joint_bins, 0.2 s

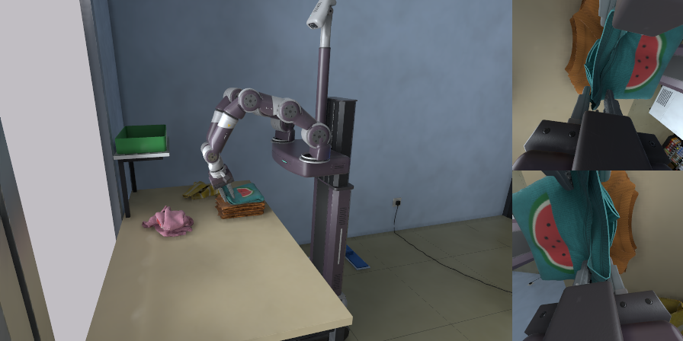R joints -16 58 2 95 16 44 -86, 405 -48 87, -34 10 -93, 94 0 -34, 29. L joints -11 50 13 88 13 48 -88, 421 79 105, -33 -11 -94, -94 0 33, 28. Torso joints 768. Base. Camera 675 1362 639, -27 -91 -30, -96 29 0

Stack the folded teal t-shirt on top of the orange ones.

129 129 127 124 127 128 128 77 128 129 127 125 127 127 128 77 128 128 128 128
